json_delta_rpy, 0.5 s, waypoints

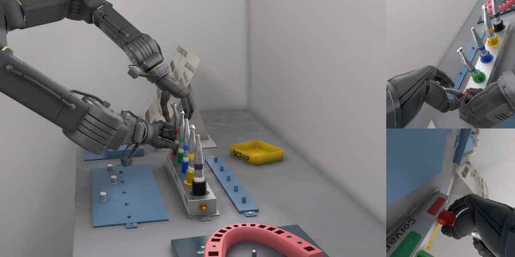R 541 163 56, 91 -1 -41, 1 100 0, 24, tips 13 22 104, 20 61 105, 5 58 105, -8 34 50, -17 32 45. L 535 165 131, -2 2 -100, -88 47 3, 29, tips 13 -18 104, 18 -60 106, 3 -60 105, -10 -61 102, -23 -62 92. Base. Camera 329 -1433 514, 15 96 -25, 99 -16 -3

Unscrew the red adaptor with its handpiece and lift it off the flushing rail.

{"right": {"position": {"x": -1.1, "y": 0.4, "z": -0.1}, "rotation": {"roll": 0.4, "pitch": 0.0, "yaw": 12.9}, "grip": 0.11, "thumb": {"thumb_x": 1.9, "thumb_y": 17.1, "thumb_z": -5.1}, "index": {"index_x": -0.5, "index_y": -7.0, "index_z": -0.9}, "middle": {"middle_x": -0.8, "middle_y": -9.0, "middle_z": -3.0}, "ring": {"ring_x": -1.0, "ring_y": 1.0, "ring_z": -2.0}, "little": {"little_x": 0.0, "little_y": 1.0, "little_z": -2.0}}, "left": {"position": {"x": 3.7, "y": 1.3, "z": 1.4}, "rotation": {"roll": -1.0, "pitch": -0.9, "yaw": -55.5}, "grip": 0.31, "thumb": {"thumb_x": 0.0, "thumb_y": -4.0, "thumb_z": 0.0}, "index": {"index_x": 0.0, "index_y": 5.0, "index_z": 0.0}, "middle": {"middle_x": 0.0, "middle_y": 3.0, "middle_z": 0.0}, "ring": {"ring_x": 0.0, "ring_y": 4.0, "ring_z": 0.0}, "little": {"little_x": 0.0, "little_y": 2.0, "little_z": 0.0}}, "base": {"forward": 0.0, "left": 0.1, "turn_left": 0.0}}
